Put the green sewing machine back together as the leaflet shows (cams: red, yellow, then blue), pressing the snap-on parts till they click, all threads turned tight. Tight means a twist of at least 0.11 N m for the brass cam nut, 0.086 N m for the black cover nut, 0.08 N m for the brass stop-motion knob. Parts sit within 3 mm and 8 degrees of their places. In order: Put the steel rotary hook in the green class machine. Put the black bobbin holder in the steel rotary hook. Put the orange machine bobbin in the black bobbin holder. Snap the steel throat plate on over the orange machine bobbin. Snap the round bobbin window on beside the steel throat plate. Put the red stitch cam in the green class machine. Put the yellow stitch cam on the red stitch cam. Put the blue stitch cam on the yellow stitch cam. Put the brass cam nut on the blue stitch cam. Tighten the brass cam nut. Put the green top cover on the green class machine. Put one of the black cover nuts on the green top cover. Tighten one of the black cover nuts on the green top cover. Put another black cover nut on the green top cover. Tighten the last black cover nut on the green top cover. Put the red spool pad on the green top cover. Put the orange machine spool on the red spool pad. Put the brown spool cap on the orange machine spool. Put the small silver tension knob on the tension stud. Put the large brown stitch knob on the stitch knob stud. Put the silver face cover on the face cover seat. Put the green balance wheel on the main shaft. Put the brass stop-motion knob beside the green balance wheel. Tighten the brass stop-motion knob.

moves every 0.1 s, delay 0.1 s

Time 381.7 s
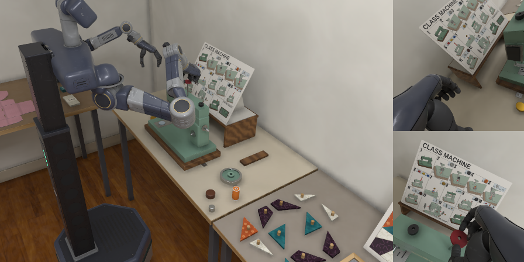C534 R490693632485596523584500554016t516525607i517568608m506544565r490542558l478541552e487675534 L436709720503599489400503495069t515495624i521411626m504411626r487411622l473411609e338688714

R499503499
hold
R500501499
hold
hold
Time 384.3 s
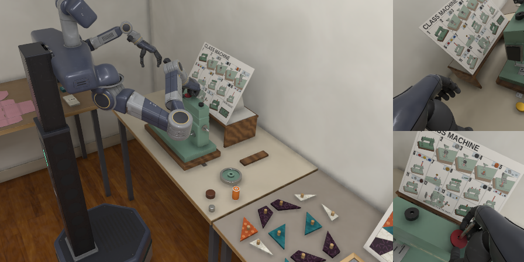C534 R490710632485596523584500554025t516519607i516575608m506544567r490541559l478540554e484686531 L436709720503599489400503495069t515495624i521411626m504411626r487411622l473411609e338688714

Rt499495500m500500506
Rt500496499r500499504l500500502
Rr500500502
Rt501498499r500500502
Rl501500502
Rt501499499
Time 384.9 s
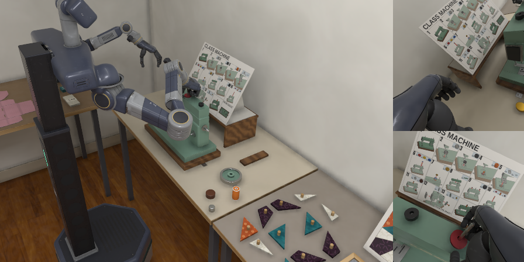C534 R490710632485596523584500554030t515515607i516577608m506543574r490540565l478540558e484686531 L436709720503599489400503495069t515495624i521411626m504411626r487411622l473411609e338688714

R499500499
R499497499t501499499l500499501
R499493500
R499486500t500501499
R499479499
R499474498t500501500e505483503
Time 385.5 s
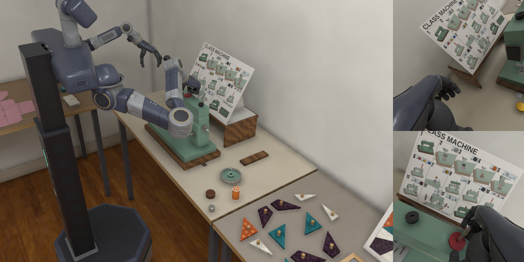C534 R490706632485596523584500554029t516516607i516577608m506543574r490540566l478539560e485684531 L436709720503599489400503495069t515495624i521411626m504411626r487411622l473411609e338688714

R500472497500499500500e504482501
R504476492500498500500e501490495
R508484485500497500500e496497486
R513496475500495500500e490506478
R518505468500494499500e484515470
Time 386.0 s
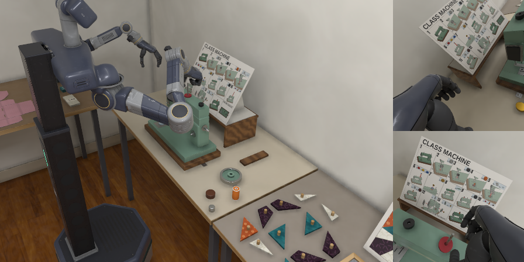C534 R494695626484596522582500558029t516516607i516577608m506543574r490540566l478539560e484678526 L436709721503599489400503495069t515495624i521411626m504411626r487411622l473411609e338688714

R520512463500494499500e480520469
R521516461499494499500e477522469
R520519461498494499500e477521473
R520520462498494498500e477518477
R519522463498495497500e477517480
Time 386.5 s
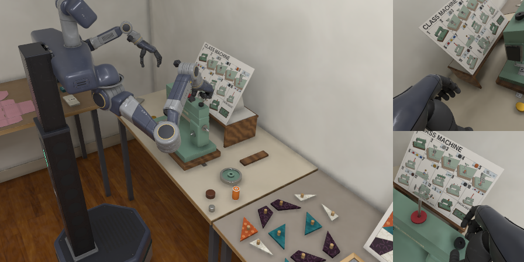C534 R504703607484597519575500566029t516516607i516577608m506543574r490540566l478539560e474687513 L436709720503599489400503495069t515495624i521411626m504411626r487411622l473411609e338688714

R518523464497496497500e478515483
R515523468497496497500
R511521474497497498500
R507516483498498498500
R504510490498498498500
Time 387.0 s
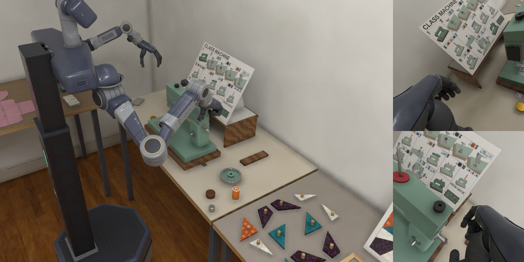C534 R513716589487598514570499572029t516516607i516577608m506543574r490540566l478539560e462697504 L436709720503599489400503495069t515495624i521411626m504411626r487411622l473411609e338688714

R501505495
hold
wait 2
Rt500500501i500501502m500500501
Rt501496508i500507510m499501512
Rt502487515i502518516m498514535
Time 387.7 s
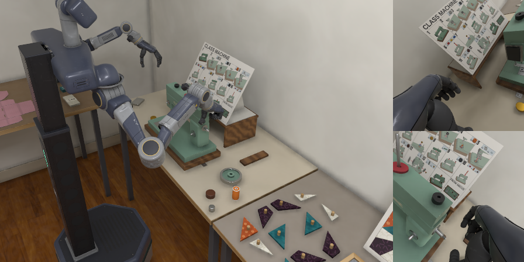C534 R514717588488599512569499572029t516516607i516577608m506543574r490540566l478539560e461698504 L436709720503599489400503495069t515495624i521411626m504411626r487411622l473411609e338688714

Rt499477515i504524514m499537547
Rt499476508i506519506m501558537
Rt499485502i506509501m502544518
Rt499493499i504503499m502528502
Rm500512499
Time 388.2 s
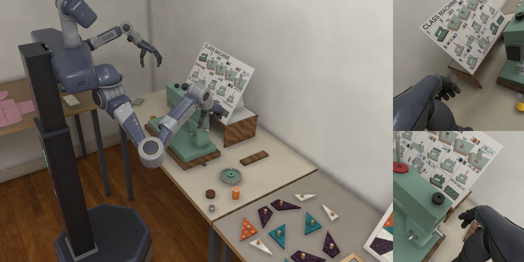C534 R514717588488599512569499572096t516489624i522604625m506598626r490540566l478539560e461698504 L436709720503599489400503495069t515495624i521411626m504411626r487411622l473411609e338688714

hold
Rm500503500
R500501497t500508501i500487501m500490500
R503503493t500511501i500484501m500488500
R507507486500499500500t500514501i500486501m500488500
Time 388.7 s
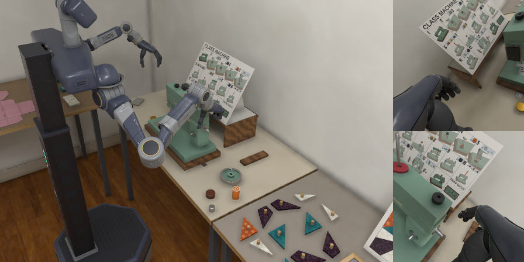C534 R514718588488599512569499572096t515489623i523603625m506604625r490540566l478539560e461698504 L436709720503599489400503495069t515495624i521411626m504411626r487411622l473411609e338688714

R511512478500498500500t500513500i500488500m500488500
R515517472499498500500t500512500i500487500m500488500e490505495
R517520467499497499500t500513500i500489500m500488500e490504495
R519522463499496499500t500506500i500495500m500490500e490505496
R519522462499496498500t500504500i500498500m500495500e493506498
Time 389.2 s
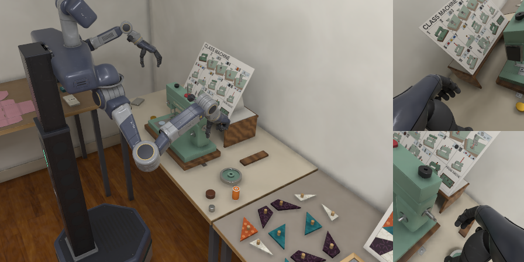C534 R521725575488599511566500575057t515510624i523580625m506584625r490540566l478539560e456701501 L436709720503599489400503495069t515495624i521411626m504411626r487411622l473411609e338688714

R518522463498496497500t500503500m500497500e495505499
R518522463498495497500t500501500i500499500e497503500
R517521462498494497500t500505499i500496499m500496499r500501498l501500498
R516521462498494496500t500501500i500499500m500499500r500501500l501500500
R516521462498494495500t500506500i500497500m500497500r500500499l501500499
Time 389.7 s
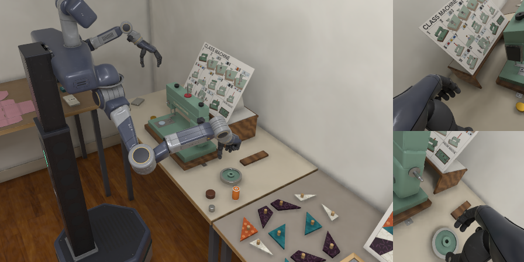C534 R532738554491599507559499581047t515515624i523577625m506577625r490540565l478539559e453703501 L436709720503599489400503495069t515495624i521411626m504411626r487411622l473411609e338688714

R515521461498493495500t500499500i500502500m500501500r500500501l500500501
R513520463498493495500e507497502
R512517468499494496500i500502500r500500501e508495502
R509513475499495496500
R506508484499496497500
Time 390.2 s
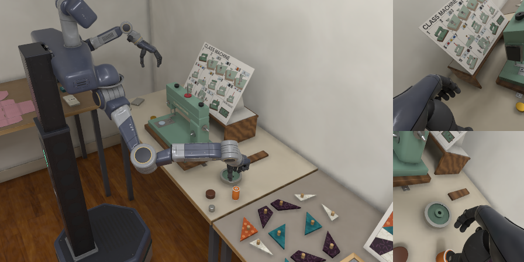C534 R541750533499600504548497588046t515516624i523577625m506577625r490540566l479539559e456703503 L436709720503599489400503495069t515495624i521411626m504411626r487411622l473411609e338688714

R503504491499498498500
R500501496
hold
R499499500
hold
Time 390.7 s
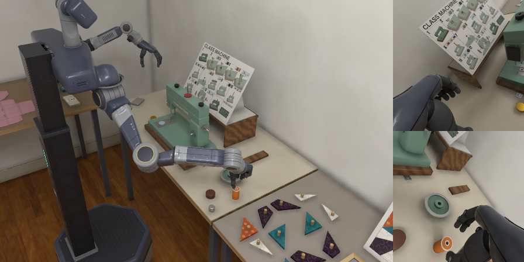C534 R542752529502600503545496589046t515516624i523577625m506577625r490540566l479539559e457703503 L436709720503599489400503495069t515495624i521411626m504411626r487411622l473411609e338688714

R499502500
R499506500
R499512500
R498519500
R498522500
R499519499
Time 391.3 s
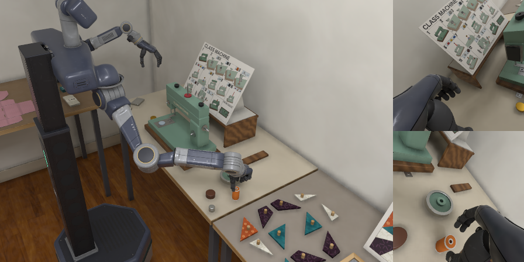C534 R542759529501600503545496589046t515516624i523577625m506577625r490540566l479539559e457706505 L436709720503599489400503495069t515495624i521411626m504411626r487411622l473411609e338688714

R499514499
R498508500
R499503500
hold
hold
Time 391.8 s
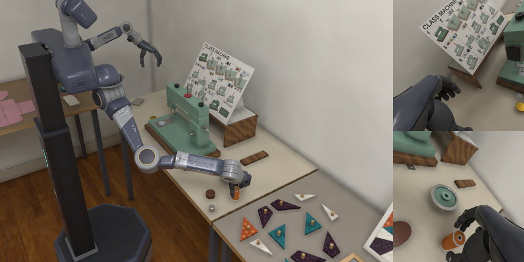C534 R542765529502600503545496589046t515516624i523577625m506577625r490540566l479539559e457708507 L436709720503599489400503495069t515495624i521411626m504411626r487411622l473411609e338688714

R499499500
hold
Rt500508500i500492500m500492500
Rt500512500i500489500m500489500
Rt500512500i500489500m500489500
Rt500510500i500489500m500489500
Ri500496500m500498500
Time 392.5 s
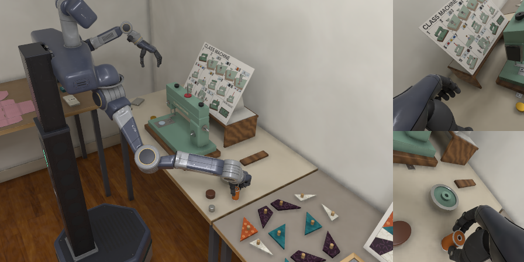C534 R542765529502600503545496589024t515527624i524566626m506566626r490540566l479539559e457708507 L436709720503599489400503495069t515495624i521411626m504411626r487411622l473411609e338688714

Rt500501499i500500499
Rt500508498i499498499m500497498r500500498l500500499
Rt501514496i499494498m500493497r500500497l501500497
Rt501516496i499493498m500492497
Rt501516496i499491498m500490497r500500497l501501497
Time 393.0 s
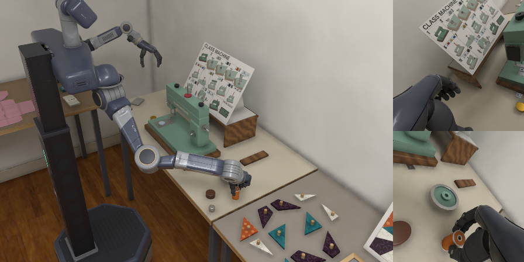C534 R542765529502600503545496589023t515528624i524565625m506566625r490540564l479539558e457708507 L436709720503599489400503495069t515495624i521411626m504411626r487411622l473411609e338688714

Rr500500497l501501497
Rt501516495i499492498
Rr500500497l500500498
R499497500
R499494500r500501497l500500498
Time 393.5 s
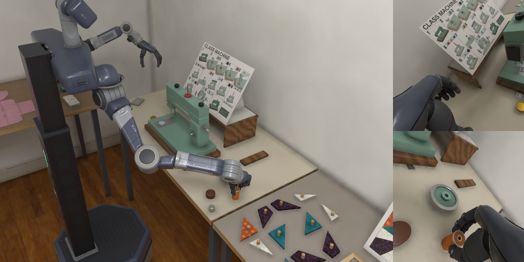C534 R542765529502600503545496589022t515528624i524564625m507565626r490540559l479540554e457707507 L436709720503599489400503495069t515495624i521411626m504411626r487411622l473411609e338688714

R497487502e498494495
R494479506500498500500
R490472513500497500500r499501498l500501499
R485468521500497500500
R482465528500496500500
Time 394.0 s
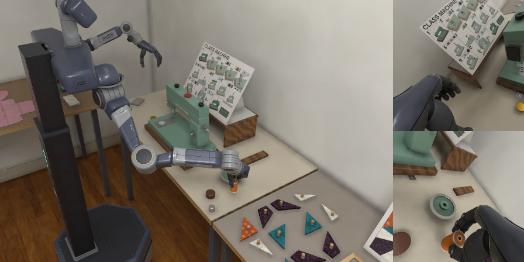C534 R539754533502600503543496590022t515528624i524564625m507565625r490541557l479540552e455705504 L436709720503599489400503495069t515495624i521411626m504411626r487411622l473411609e338688713

R480465533501495500500r500502499l500501499e494496492
R480466536501495500500e497494494
R481467537500496500500e501494497
R482466537500496500500e506492499
R483466538501496500500e510490500
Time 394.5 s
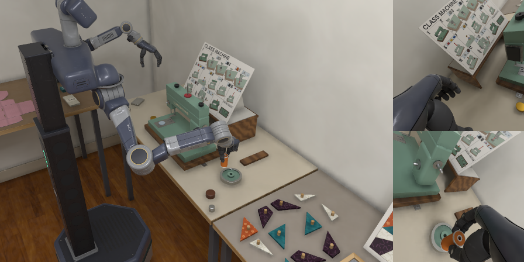C534 R529736552502600503535497594022t515528624i524564625m507565625r490543556l478542551e452703500 L436709720503599489400503495069t515495624i521411626m504411626r487411622l473411609e338688714

R485465537501496500500
R485465537501496500500
R485464537501497500500
R486464537500497501500e521480506
R486464536500497501500e523477508
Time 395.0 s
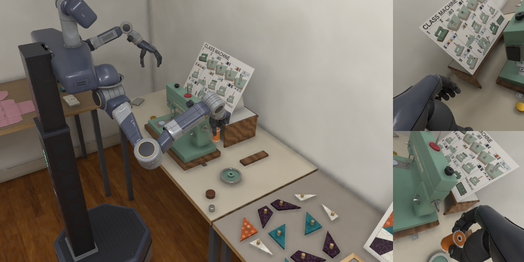C534 R521716573502600504529496596022t515528624i524564625m507565625r490543556l478542551e459697501 L436709720503599489400503495069t515495624i521411626m504411626r487411622l473411609e338688714

R485464537501497500500e522477510
R484464537e522478513
R484465537500498500500e523478516
R483467538500498500500e523477519
R482468538500498500500e522476521
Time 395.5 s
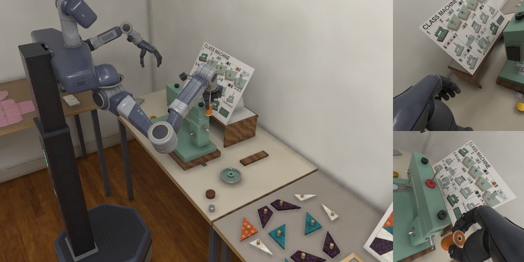C534 R513697594501600504524496597022t515528624i524564625m507565625r490543556l478542551e471684508 L436709720503599489400503495069t515495624i521411626m504411626r487411622l473411609e338688714

R480470538e521475523
R478472539500499500500e519475524
R475475540e518476527
R473479540501499500500e516478530
R473484537t502516495i499493498m499491496e513481529
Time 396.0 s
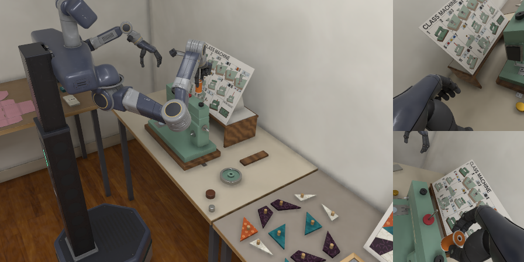C534 R501682616501600503522497597022t515528624i524564625m507565625r490543556l478542551e482670521 L436709720503599489400503495069t515495624i521411626m504411626r487411622l473411609e338688714

R475489533e510484525
R479495525500500500500
R485498515
R492499507
R497499502
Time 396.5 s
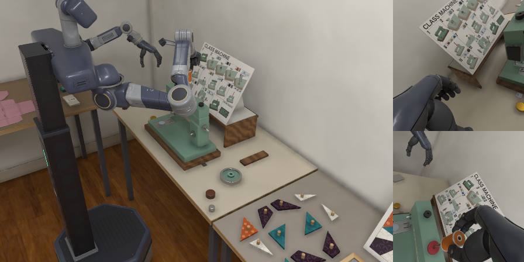C534 R490678631501600503522497598022t516528624i524564625m506565625r490543556l478542551e487662533 L436709721503599489400503495069t515495624i521411626m504411626r487411622l473411609e338688714

R499500499
hold
hold
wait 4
R499501498
R499502498
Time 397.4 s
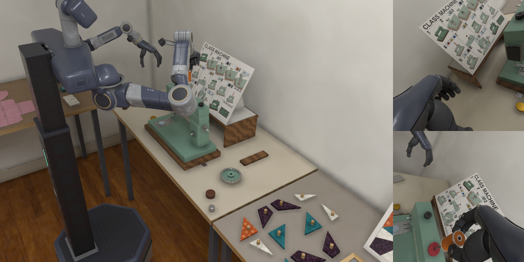C534 R490678631501600503522497598022t516528624i524564625m506565625r490543556l478542551e487662534 L436709720503599489400503495069t515495624i521411626m504411626r487411622l473411609e338688714

R499503499
R499504499
R499504499
R499504499t500516496
R499503499
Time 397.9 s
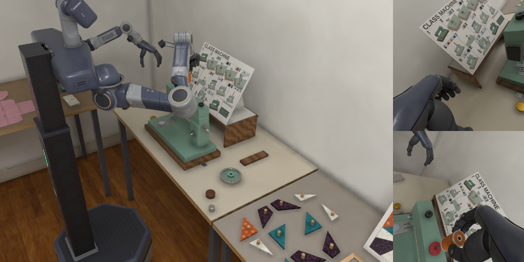C534 R490680631501600503522497598022t516528624i524564625m506565625r490543556l478542551e487663533 L436709720503599489400503495069t515495624i521411626m504411626r487411622l473411609e338688714

R499502499
hold
hold
hold
R499503499
R499507499
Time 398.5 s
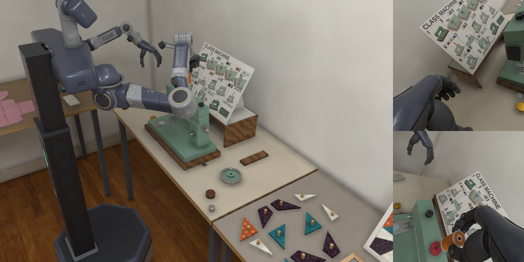C534 R490681631501600503522497598022t516527624i524564625m506565625r490543556l478542551e487664533 L436709720503599489400503495069t515495624i521411626m504411626r487411622l473411609e338688714

R499512498
R500517498e499509496
R500520499e499509495
R499520499
R499518499
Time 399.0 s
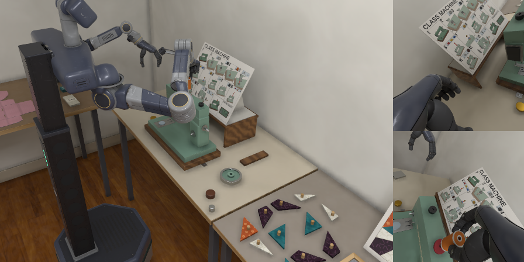C534 R490689631501600503522497598022t516527624i524564625m506565625r490543556l478542551e487668531 L436709720503599489400503495069t515495624i521411626m504411626r487411622l473411609e338688714

R499514499
R499509499
R499504499t500513497i499495499m500494498
Rt500504499i500498499m500498499
Rt500499500i500501500m500501500
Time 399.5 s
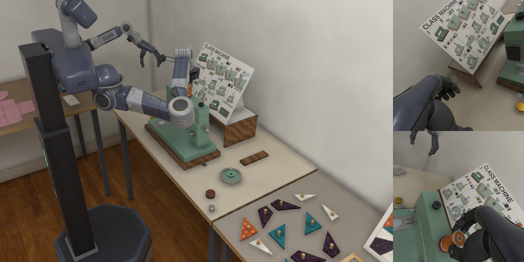C534 R490696631501600503522497598022t516527624i524564625m506565625r490543556l478542551e486672530 L436709720503599489400503495069t515495624i521411626m504411626r487411622l473411609e338688714

Rt500498500i500502500m500502500
Rt500497500i500503500m500503500
Rt500496500i500504500m500504500
Rt500495500i500507500m500506500r500498504l500498504
Rl500499503
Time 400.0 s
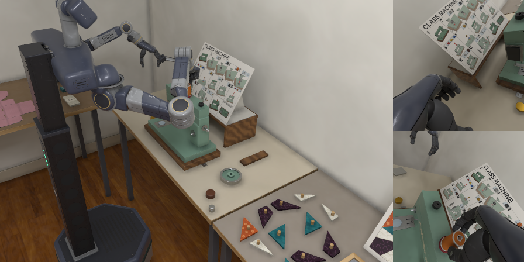C534 R490696631501600503522497598029t516524624i524567625m506569625r490543556l478542551e486672530 L436709720503599489400503495069t515495624i521411626m504411626r487411622l473411609e338688714

Rr500498507l501498506
Rr500500504
Rr500500504l500500503
Rr500500502l500500502
Rr500500502l500500502
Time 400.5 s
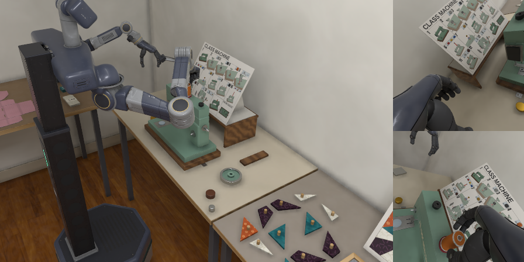C534 R490696631501600503522497598038t515520624i524573625m506573625r490541564l478539558e486672530 L436709720503599489400503495069t515495624i521411626m504411626r487411622l473411609e338688714

Rr500500502
hold
Rr500499501
R500496499
R499491499
R499484499
R499478499t500504500i500496500m500496500
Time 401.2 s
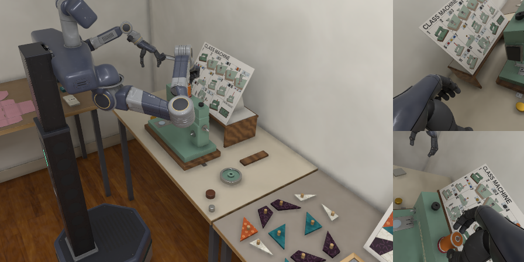C534 R490692631501600503522497598038t515520624i524573625m506573625r490540566l478539559e487670531 L436709720503599489400503495069t515495624i521411626m504411626r487411622l473411609e338688714

R496475501501499501500i500498500m500498500
R492478503503499502500t499503500i500497500m500497500e501489503
R485489508506499503500t500504499i499498499m500498499
R478501513509499504500t500510498i499494499m500494498r500500498l501500498
R472514518512498505500t500503500i500499500m500499500r499500500l501500500
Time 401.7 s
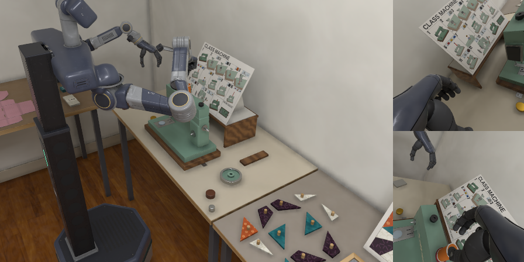C534 R485684634497599510520491597029t515525624i523569625m506569625r490540566l478539559e487667532 L436709720503599489400503495069t515495624i521411626m504411626r487411622l473411609e338688714

R467524522514498506500t500507499i500497500m500497500r500500498l500500499
R464528523513498506500t500494501i501503501m500503501r500500501l500500502e497536505
R463529523512497505500e495534509
R462529523511497504500e495533510
R462529523509498503500i500501500r500500501e494534515
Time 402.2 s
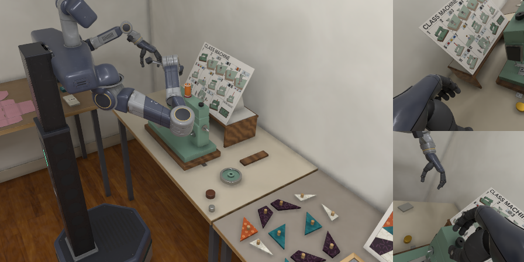C534 R466698648486594532518471594028t515526624i524569626m506569625r490540566l479539560e486685535 L436709720503599489400503495069t515495624i521411626m504411626r487411622l473411609e338688714

R462529523508498503500e493534520
R461529523507497502500
R462528522505497501500
R462527523504498500500
R462528524502498499500
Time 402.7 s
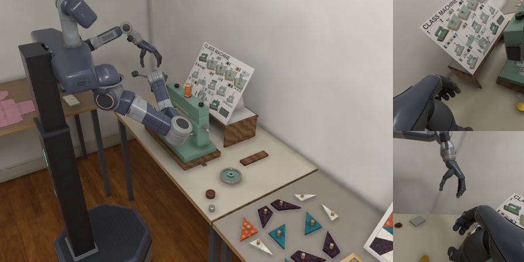C534 R445714662481589542515460590030t515524624i524569625m506570625r490540566l479539560e482703546 L436709721503599489400503495069t515495624i521411626m504411626r487411622l473411609e338688714

R462528525501497499500
R463528526500498499500
R464527527498498498500e485514537
R465527528497498497500e487506541
R466527529496498496500
